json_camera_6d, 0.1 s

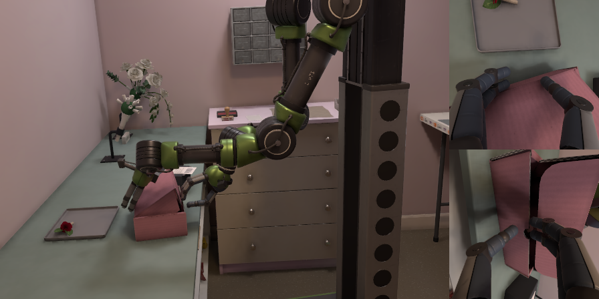R -115 156 1449, -81 58 -5, -52 -76 -39, 18, tips 0 -18 145, 12 17 147, -12 16 147. L -284 156 1429, -42 76 49, 19 -46 87, 48, tips 0 35 146, 12 -30 147, -12 -30 147. Base. Camera 614, -5 -96 -27
{"right": {"position": [-0.115, 0.156, 1.449], "rotation": [0.260, 0.291, -0.921, -0.519, -0.762, -0.387], "gripper": 0.018, "thumb": [0.000, -0.018, 0.145], "index": [0.012, 0.017, 0.147], "middle": [-0.012, 0.016, 0.147]}, "left": {"position": [-0.284, 0.156, 1.429], "rotation": [-0.888, -0.456, -0.050, 0.187, -0.459, 0.869], "gripper": 0.048, "thumb": [0.000, 0.035, 0.146], "index": [0.012, -0.030, 0.147], "middle": [-0.012, -0.030, 0.147]}, "base": [0.000, 0.000, 0.000]}

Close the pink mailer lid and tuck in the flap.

{"right": {"position": [-0.115, 0.156, 1.449], "rotation": [0.261, 0.291, -0.921, -0.519, -0.762, -0.388], "gripper": 0.019, "thumb": [0.000, -0.018, 0.145], "index": [0.012, 0.018, 0.147], "middle": [-0.012, 0.018, 0.147]}, "left": {"position": [-0.284, 0.154, 1.431], "rotation": [-0.890, -0.449, -0.083, 0.199, -0.545, 0.815], "gripper": 0.070, "thumb": [0.000, 0.048, 0.145], "index": [0.012, -0.037, 0.147], "middle": [-0.012, -0.037, 0.146]}, "base": [0.000, 0.000, 0.000]}
